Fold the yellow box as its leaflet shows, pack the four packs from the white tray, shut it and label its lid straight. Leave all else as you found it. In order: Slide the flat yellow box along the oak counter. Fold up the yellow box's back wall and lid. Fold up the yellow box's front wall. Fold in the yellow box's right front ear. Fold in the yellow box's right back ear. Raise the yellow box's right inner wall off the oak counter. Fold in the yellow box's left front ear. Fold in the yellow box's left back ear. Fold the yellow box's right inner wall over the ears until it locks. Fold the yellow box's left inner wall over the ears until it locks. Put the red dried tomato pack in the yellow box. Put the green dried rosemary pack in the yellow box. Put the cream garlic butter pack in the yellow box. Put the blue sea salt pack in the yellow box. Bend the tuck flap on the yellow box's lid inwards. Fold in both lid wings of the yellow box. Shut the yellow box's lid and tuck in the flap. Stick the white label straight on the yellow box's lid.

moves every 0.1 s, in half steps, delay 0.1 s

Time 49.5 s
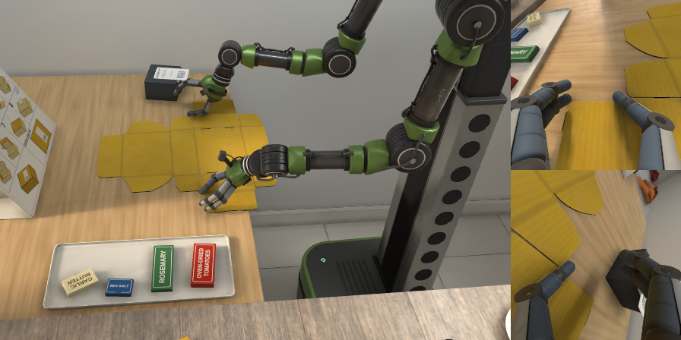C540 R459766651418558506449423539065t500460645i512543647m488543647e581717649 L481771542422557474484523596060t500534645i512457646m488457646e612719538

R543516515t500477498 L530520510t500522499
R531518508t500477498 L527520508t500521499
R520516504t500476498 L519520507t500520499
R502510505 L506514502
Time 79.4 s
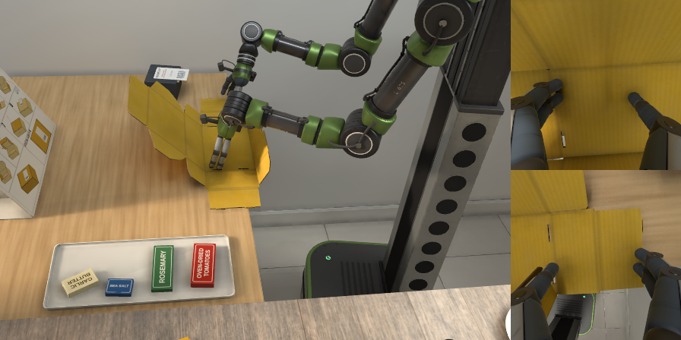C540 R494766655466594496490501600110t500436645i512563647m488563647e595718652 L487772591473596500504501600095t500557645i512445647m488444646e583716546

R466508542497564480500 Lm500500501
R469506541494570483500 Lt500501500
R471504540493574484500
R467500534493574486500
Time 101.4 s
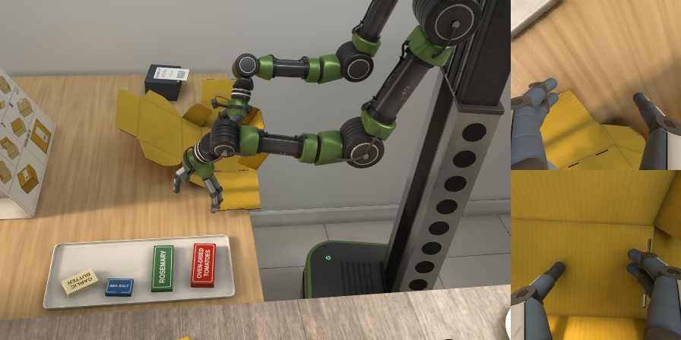C540 R491771610465594495476496597090t500446646i512553646m488553647e591717643 L475768537493599493413497549110t500565646i512437647m488437647e580715535

L476502523502560505500
L477502525502562505500
L500506526500552506500
L525506523497540507500
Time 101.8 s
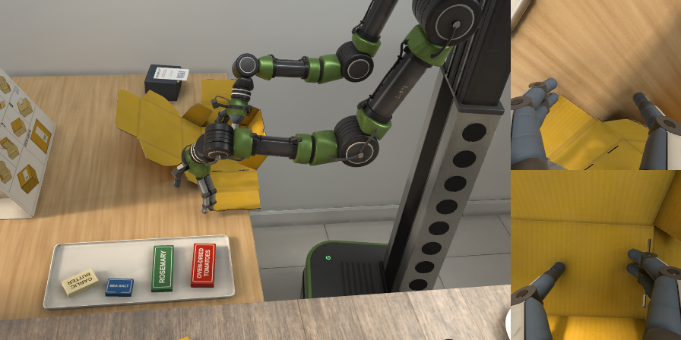C540 R491771610465594495476496597090t500446646i512553646m488553647e591717643 L472769540489599496432496573110t500565646i512437647m488437647e576713534

L552508521494528509500
L565504520492518510500
L578506525493504508500t500499500
L585512536493492508500
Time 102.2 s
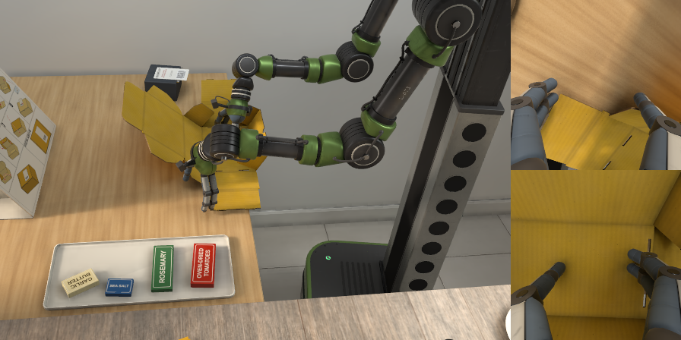C540 R491771610465594495476496597090t500446646i512553646m488554647e591717643 L476767543481598496447493585112t500566645i512437647m488437647e582716535

L581514550492478510500
Rt500497500 L553482551493466519500t500498500
Rm500496501 L540476557496468522500
L531476564499476523500
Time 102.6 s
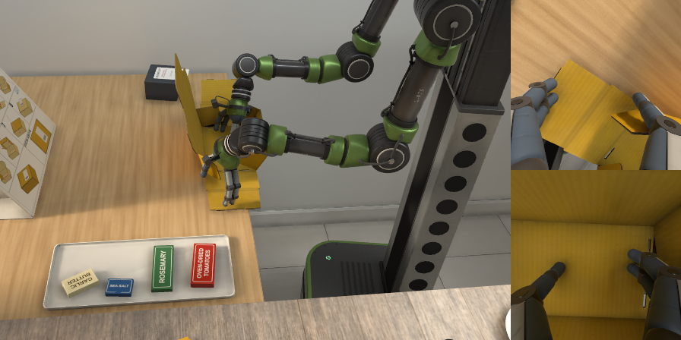C540 R491771610465594495476496597090t500446646i512553646m488553647e591717643 L490768549475596491438491578109t500563646i512437647m488437647e600720537

L518484569497494525500
L508494572491510522500t500501500
L495504562485526516500t500502500
L485508550479538509500
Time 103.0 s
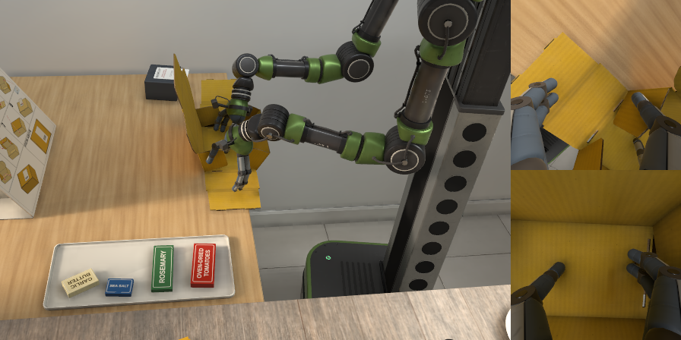C540 R491771610465594496476496597090t500446645i512553646m488553647e591717643 L494764561462592486434484573108t500562646i512437647m488437647e610720537

L473512536475546503500t500503499
L467514530475550499500
Rt500499501 L463518524475548497500t500502499
L462518519479542494500t500502500
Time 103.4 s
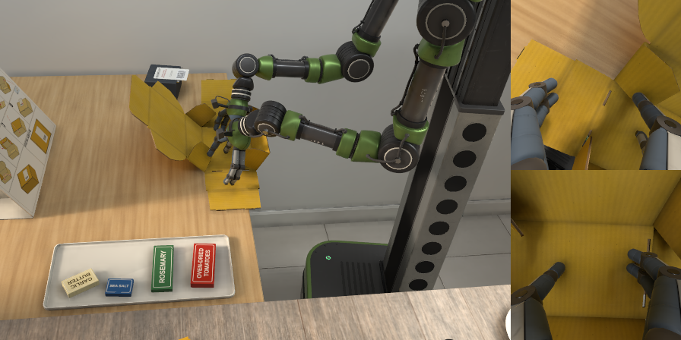C540 R491771610465594496476496597090t500446645i512553646m488553647e591717643 L490766569455588484455493589109t500564645i512437647m488437647e605720538

L467518513483534493500
L471516508487528495500
L481510503491518496500
hold
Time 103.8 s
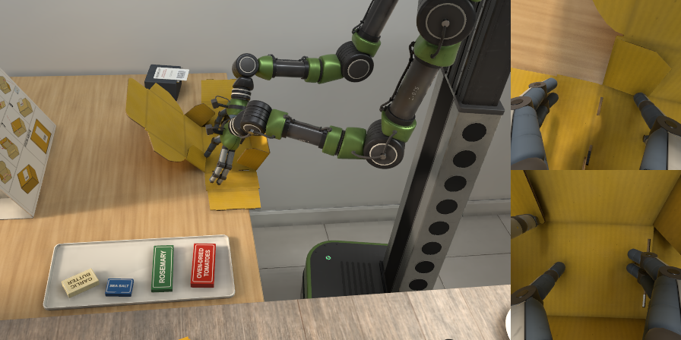C540 R491771610465594495476496597090t500446646i512553646m488553647e591717643 L484769571454588484477505597111t500565645i512437647m488437647e597719540

Rm500497500
hold
Rt500499500 Lt500499500
hold
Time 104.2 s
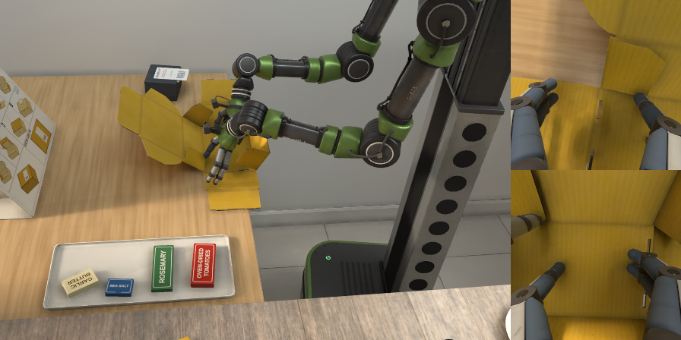C540 R491771610465594495476496597090t500446646i512553646m488553646e591717643 L483769572454587484481507598111t500565645i512437647m488437647e595719541

Rm500497501
L501502498502496501500
L516494493509482504500
Rt500500501m500497502 L531484487517464505500
L542480480524454505500t500499500
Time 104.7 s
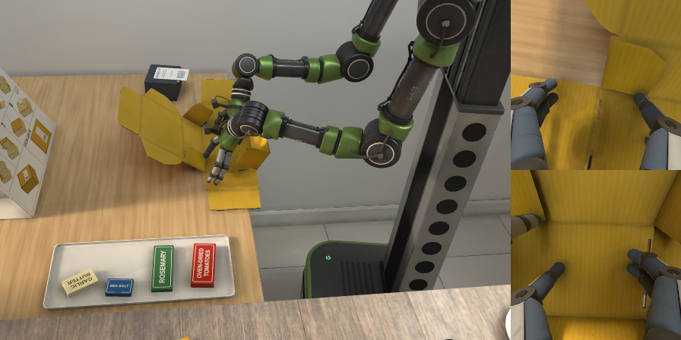C540 R491772610465594495476496597091t500445645i512553646m488553646e591717643 L484769571454587485477505597111t500565645i512437647m488437647e596719540

L541478473526450504500
L535480471525450501500
L528474472523454501500t500504500i500496500m500496500
L523460481517466500500t500511500i500489500m500489500
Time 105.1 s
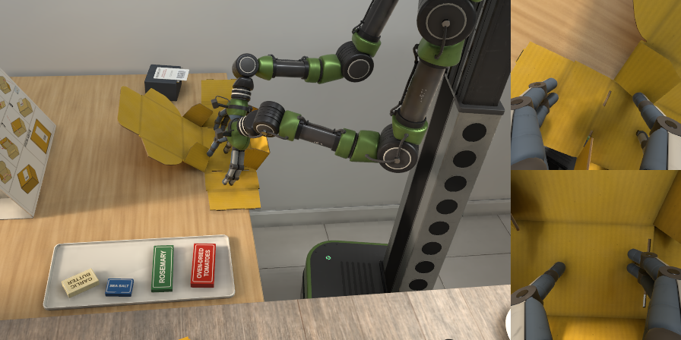C540 R491771610465594495476496597090t500446646i512553646m488553647e591717643 L491765567456589485450490586109t500564645i512437647m488437647e607720538

L520444488513478501500
L517426494506488500500
L516416498503494499500t500502500
L519412497503496497500
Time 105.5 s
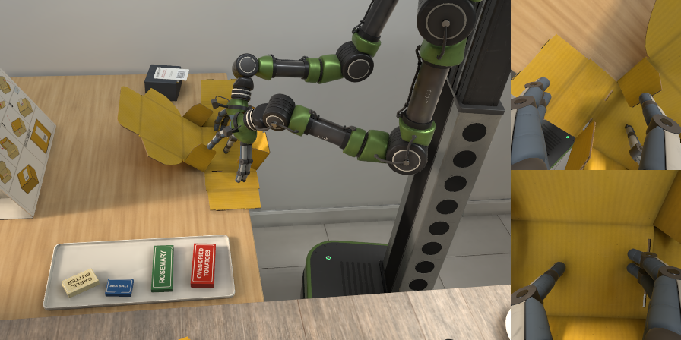C540 R491771610465594495476496597090t500446646i512553646m488553647e591717643 L495756564458590486437482576126t500574645i512426647m488426646e612720536

L527420491511496494500
L545442468536488486500
L554468446562478475500
L529492432580472465500
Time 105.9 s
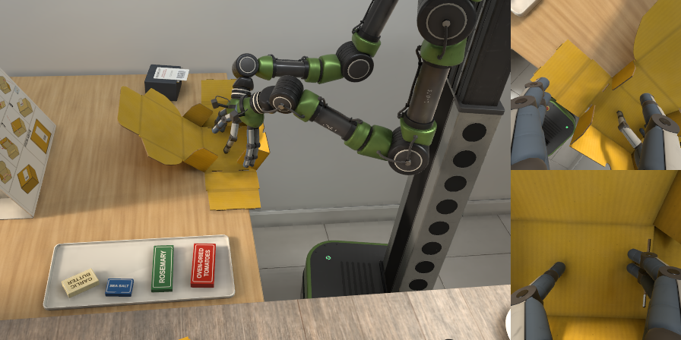C540 R491771610465594495476496597090t500446646i512553646m488553647e591717643 L500742563462592492434479572126t500575645i512426647m488426647e613720536

L489506431588472462500
Rt500499500 L446528440590476456500
Rt500499500 L424544453591484450500
L420556473589492445500
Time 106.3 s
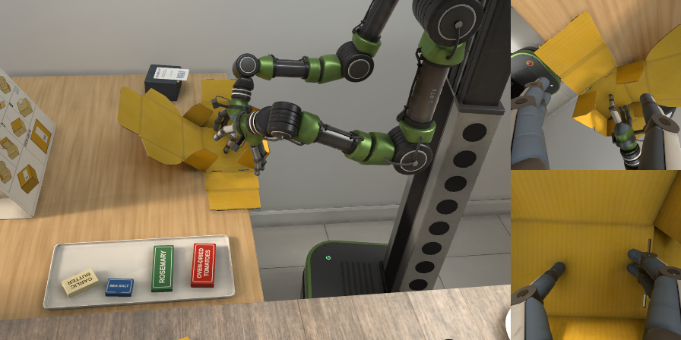C540 R491771610465593495476496597090t500446646i512553646m488553647e591717643 L502742552481591536417465544126t500575645i512426647m488426647e609720536

L430560492585498443500
L444556510577500442500
L457550522568502443500
L469536524553502452500
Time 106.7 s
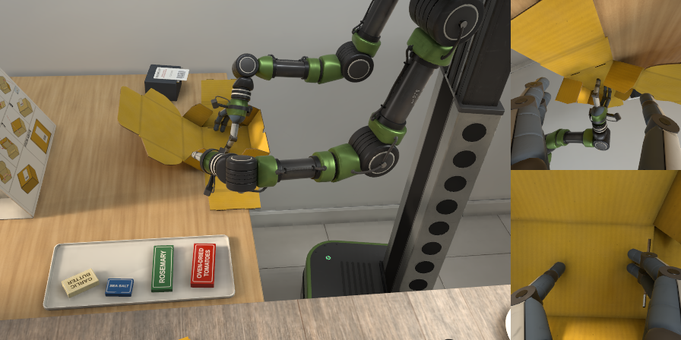C540 R491771610465594496476496597090t500446645i512553646m488553647e591717643 L490752550507562578406478526126t500575645i512426647m488426647e585716528

L484522517531502469500
L494510509
hold
Rm500496500
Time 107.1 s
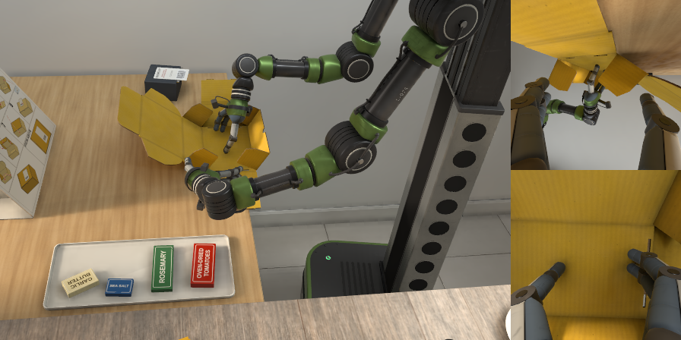C540 R491771610465594496476496597090t500446645i512553646m488553647e591717643 L486755554519538590403494523126t500575645i512426647m488426647e571711524

hold
L499502513
Rm500496501 L496502537
L495502561
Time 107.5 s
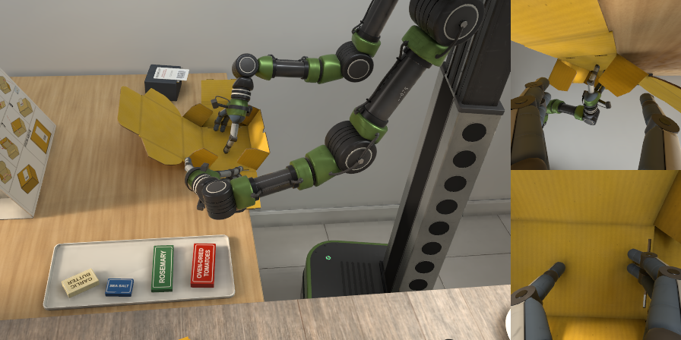C540 R491772610465594495476496597090t500446645i512553646m488553646e591717643 L486756554519539590403494523126t500575645i512426647m488426647e571711524

Rt500499501 L495504571
L503506564501500503500
Rm500496502 L515512545502500505500
L529512524502500505500
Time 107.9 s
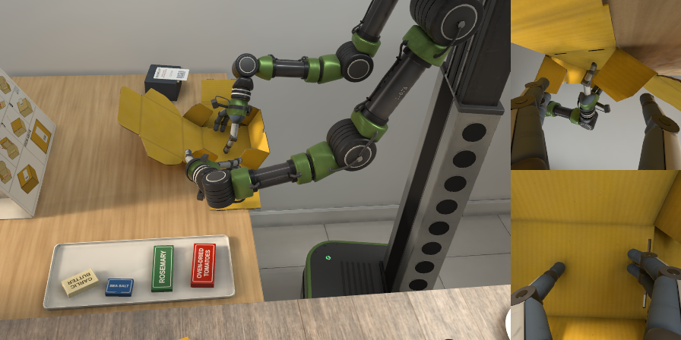C540 R491771610465594495476496597090t500446645i512553646m488553646e591717643 L486756565519539590403493524126t500575645i512426647m488426647e573712528

L541506512
L548498508501500503500
L552496510
L554500511501502503500
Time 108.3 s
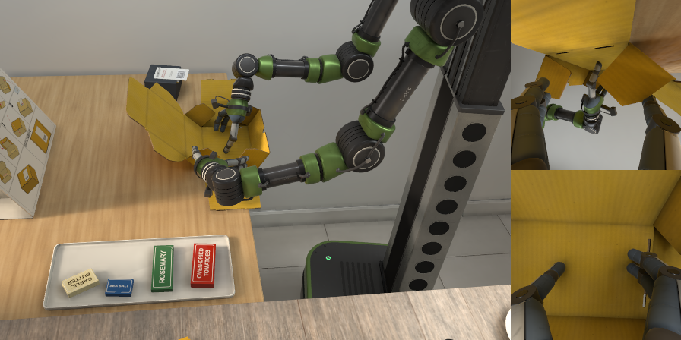C540 R491771610465594495476496597090t500446646i512553646m488553647e591717643 L492757569518539591403490523126t500577644i512426647m488426647e580715530

L551510507502504507500t500497501
L548520504503508514500t500497502
L542530502506512524500t500497502
L536534506506508528500t500497502
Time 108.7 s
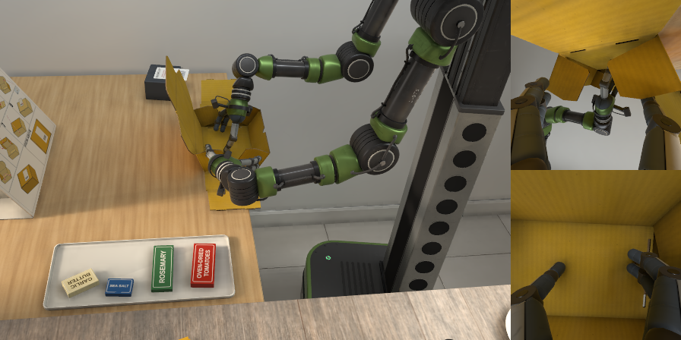C540 R491771610465594495476496597090t500446646i512553646m488553647e591717643 L501758570517539591404485525126t500576645i512426647m488426647e589718532

L529536514504498527500t500497501
L520532519502486522500t500497501
Rm500496501 L512528520501480513500
L506526517502478507500
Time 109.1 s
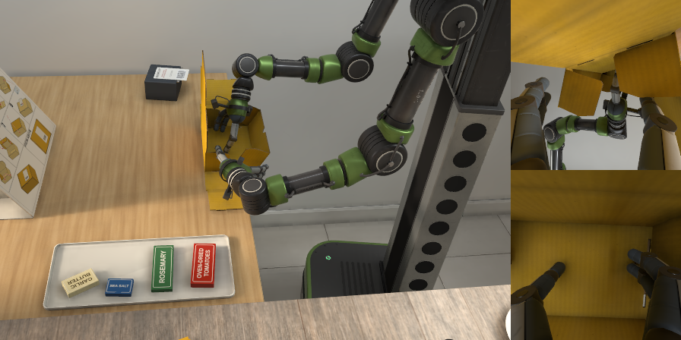C540 R491771610465594495476496597090t500446646i512553646m488553647e591717643 L506762571513539591408470526126t500575646i512426647m488426647e595719533

L505526515501478503500
L504526512498482499500t500495502
Lt500493502
Lt500491503
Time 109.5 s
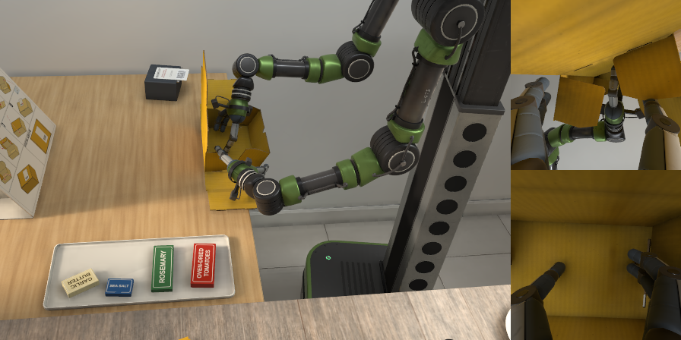C540 R491771610465593495476496597090t500446646i512553646m488553647e591717643 L507765574497538593409461513126t500579644i512426647m488426647e603720535

Lt500490504
Lt500489505
Lt500489505
R504520501 Lt500488505
R506510502 Lt500488505
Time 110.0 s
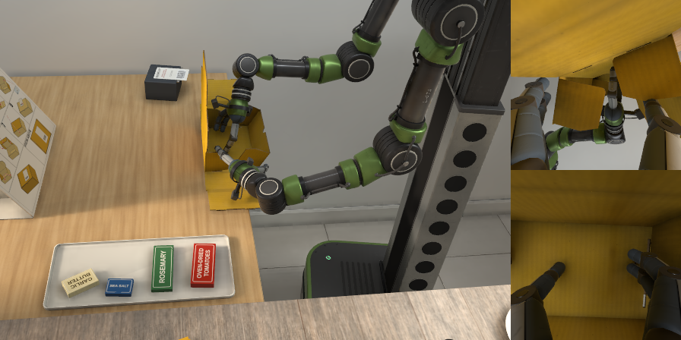C540 R491771610465593495476496597090t500446646i512553646m488553647e591717643 L506765575495538592409460511126t500579644i512426647m488426647e604720535

R508498501 Lt500487505
R509484499 Lt500487506
R509462506500502500500t500491499i500508500m500507500 Lt500487505
R507436516499504504500t500490499i500510500m500512499 Lt500487505
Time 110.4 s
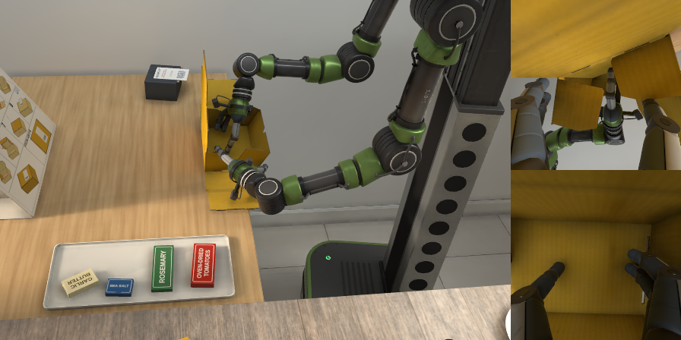C540 R492771611466594496476495597090t500445646i512553646m488550647e592717643 L506765575494538592409459511126t500577645i512426647m488426647e604720535

R509420532497508507500t500493499m500511499 Lt500487505
R513412548493512512500 Lt500487505
R519412561492514516500
R526420570492514520500
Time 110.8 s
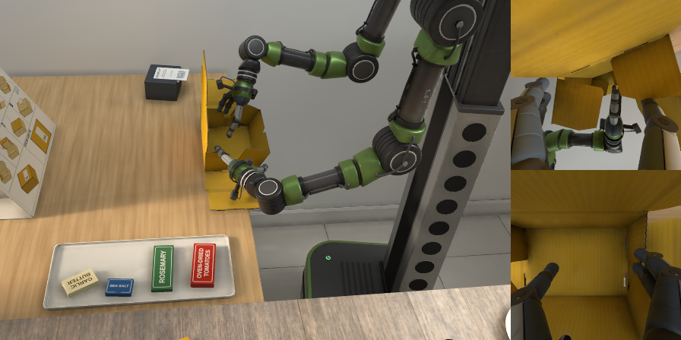C540 R494756617460592495482497598109t500436645i512563646m488562647e596718644 L506765575494538592409459511126t500576645i512426647m488426647e604720535

R533432575493510523500m500501500 Lt500487505
R541446581493506528500 Lt500486505
R549460588493504529500
R556472593494500532500
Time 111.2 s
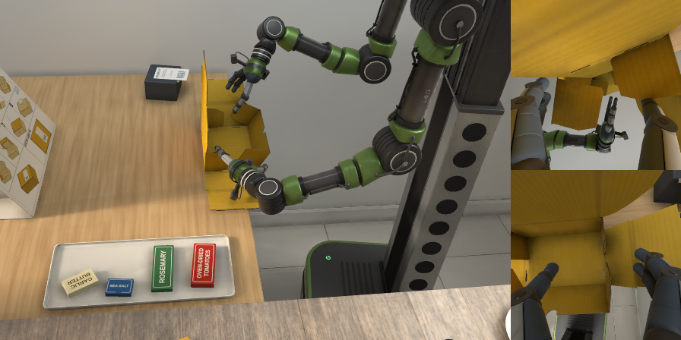C540 R500744630447585493487500599110t500436645i512563646m488563647e608720647 L506765575494538592409459511126t500576645i512426647m488426647e604720535

R559480595496498533500
R559486595497498533500 L506520502499500487500
R554494592499498534500
R544504589500496537500
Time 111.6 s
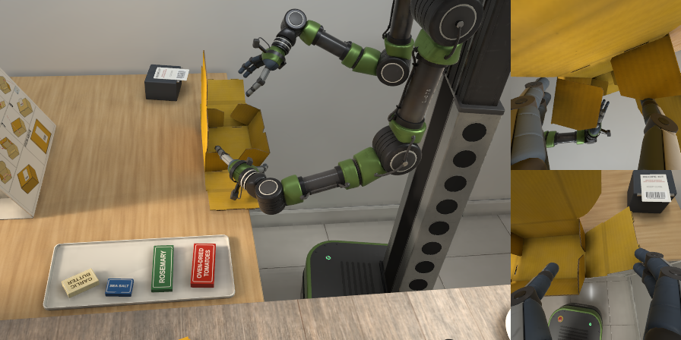C540 R510740647431572490486501599110t500436645i512563646m488563647e624720645 L506765575494538592409460511126t500576645i512426647m488426647e604720535

R533518586503494540500
R521532584507492542500 Lt500486504
R510546579509492542500
R498558575513490544500 Lt500485505
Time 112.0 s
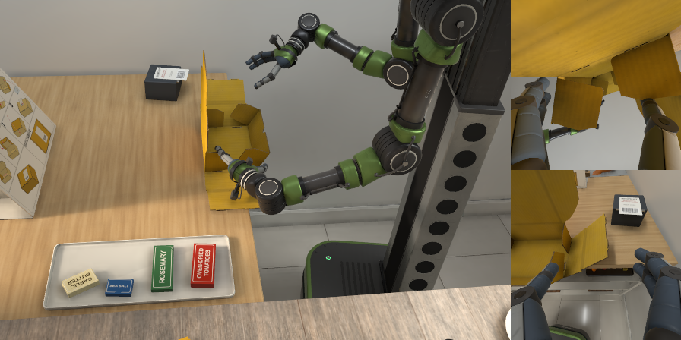C540 R515743662416553488483495598110t500436645i512563646m488563647e630719638 L506765575494538592409460511126t500575645i512426647m488426647e604720535

R492566574514490546500
R490570574516490547500
R491560561512490539500
R494538536507494524500
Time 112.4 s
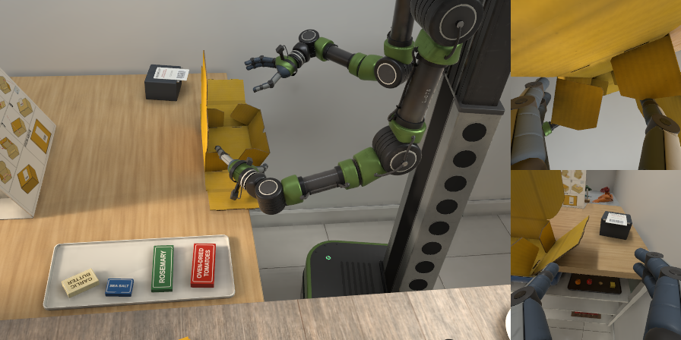C540 R514754676405529485479482596110t500436645i512563646m488563647e624720639 L506765575494538592409460511126t500575645i512426647m488426647e604720535

hold
hold
hold
hold
